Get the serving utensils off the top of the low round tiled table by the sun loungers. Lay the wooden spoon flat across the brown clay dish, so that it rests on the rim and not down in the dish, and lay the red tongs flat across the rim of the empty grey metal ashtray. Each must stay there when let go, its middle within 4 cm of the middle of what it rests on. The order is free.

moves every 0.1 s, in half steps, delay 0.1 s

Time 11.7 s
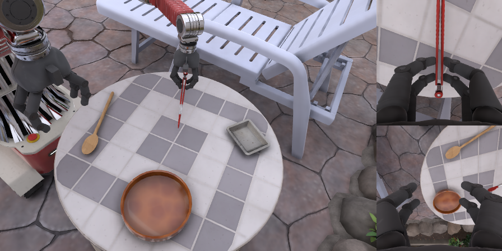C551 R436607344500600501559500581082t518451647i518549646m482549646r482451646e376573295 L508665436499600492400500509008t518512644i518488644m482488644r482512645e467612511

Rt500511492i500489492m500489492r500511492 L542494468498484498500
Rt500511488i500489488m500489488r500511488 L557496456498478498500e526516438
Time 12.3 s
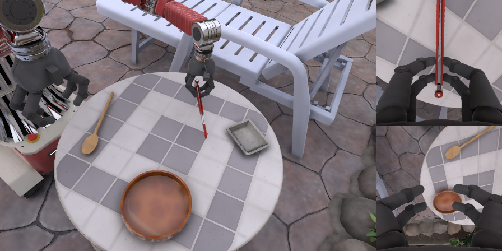C551 R436607344500600500559500581046t518469632i518531632m482531632r482469632e376573295 L523665424501600491401500487008t518512644i518488644m482488644r482512645e473616495

Rt500503499i500494499m500494499r500506499 L562496451497466496500
Rt500505500i500496500m500496500r500504500 L564496451497466496500
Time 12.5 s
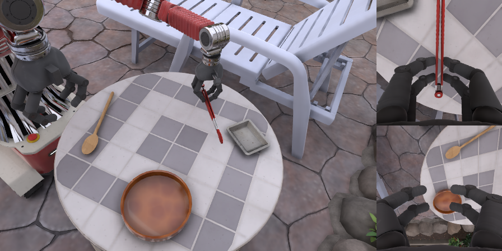C551 R436607344500600500559500581037t518472631i518525631m482525631r482475631e376573295 L529665419502600491403500475008t518512644i518488644m482488644r482512645e476617487

Rt500507500 L567496446495466497500
Rt500505499i500495498m500495498r500505498 L569500446496466499500
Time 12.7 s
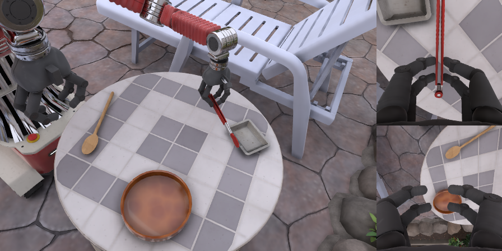C551 R436607344500600500559500581032t518474631i518522631m482522631r482478631e376573295 L536665414504599491407500464008t518512644i518488644m482488644r482512645e478616478

Rt500499500i500499500m500499500r500501500 L564508451496470499500
Rt500501500 L553514459497478496500
